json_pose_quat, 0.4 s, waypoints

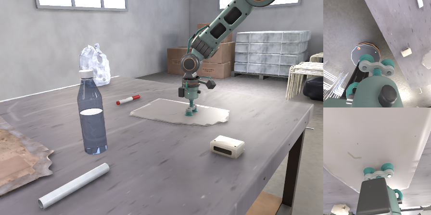R 494 -667 4, 0 0 -100, -57 -82 0, 0. L 522 -87 353, 0 0 -100, 0 -100 0, 40. Camera 674 204 317, -7 -95 -31, -100 9 -3
{"right": {"position": [0.494, -0.667, 0.004], "rotation": [0.001, -0.955, 0.297, 0.002], "gripper": 0.000}, "left": {"position": [0.522, -0.087, 0.353], "rotation": [0.000, 1.000, 0.000, 0.000], "gripper": 0.040}}

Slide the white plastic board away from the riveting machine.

{"right": {"position": [0.495, -0.667, 0.002], "rotation": [0.001, -0.955, 0.296, 0.004], "gripper": 0.040}, "left": {"position": [0.522, -0.088, 0.353]}}
